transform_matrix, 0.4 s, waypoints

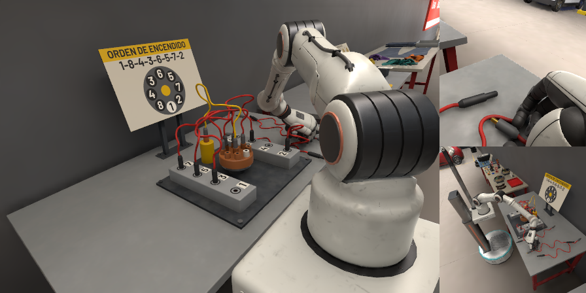R 453 -687 820, 18 -38 -91, -90 -44 1, 11, tips 24 44 155, 24 91 156, 9 62 105, -14 57 94, -30 55 84. Base. Camera 0 383 1328, 61 -67 -43, -76 -64 -7
matrix: 0.397 -0.900 0.180 0.453 -0.815 -0.435 -0.383 -0.687 0.423 0.005 -0.906 0.820; gripper: 0.011; thumb: 0.024 0.044 0.155; index: 0.024 0.091 0.156; middle: 0.009 0.062 0.105; ring: -0.014 0.057 0.094; little: -0.030 0.055 0.084
base: 0.000 0.000 0.000

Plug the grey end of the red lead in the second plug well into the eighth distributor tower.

matrix: 0.394 -0.900 0.185 0.454 -0.817 -0.435 -0.378 -0.686 0.421 -0.002 -0.907 0.817; gripper: 0.007; thumb: 0.024 0.049 0.155; index: 0.024 0.093 0.156
